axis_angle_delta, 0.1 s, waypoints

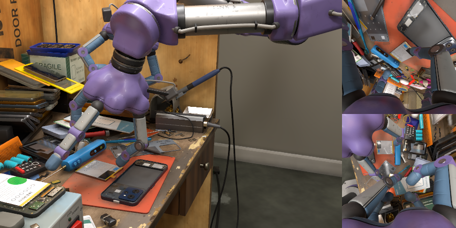R 751 -140 140, 37 21 -90, 7 -98 -20, 14, tips 0 0 179, 35 0 132, 0 34 132, -34 0 132. L 798 -15 61, 28 -20 -94, -68 65 -34, 86, tips 0 54 179, 146 0 158, 0 -51 179, -146 0 158. Camera 865 749 405, -26 -90 -34, -96 27 1

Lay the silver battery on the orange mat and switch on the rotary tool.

right position: -0.1 0.0 0.0; rotation: -0.48 -0.40 0.78 0.1; gripper: 1.5; thumb: 0.0 0.0 0.0; index: 0.0 0.0 0.0; middle: 0.0 0.0 0.0; ring: 0.0 0.0 0.0
left position: 0.1 0.1 1.5; rotation: -0.98 -0.16 0.10 4.8; gripper: 8.4; thumb: 0.0 -0.2 0.0; index: -0.1 0.0 0.1; middle: 0.0 0.0 0.0; ring: 0.0 0.0 0.0
